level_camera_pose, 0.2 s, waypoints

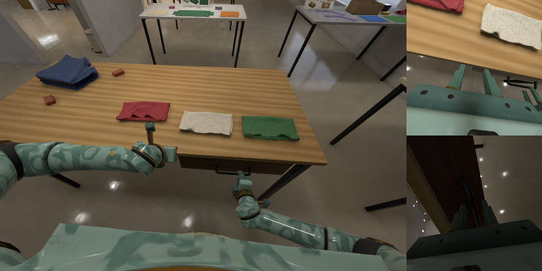R 172 668 261, 7 55 83, -5 84 -54, 34. L -139 491 301, 6 79 61, 100 -1 -8, 41. Base. Camera 1421, 0 80 60, 100 0 0
R543667315507555583495584446034 L465623325506579561600499492041 B500500500

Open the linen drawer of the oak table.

R543670320507555583495583445031
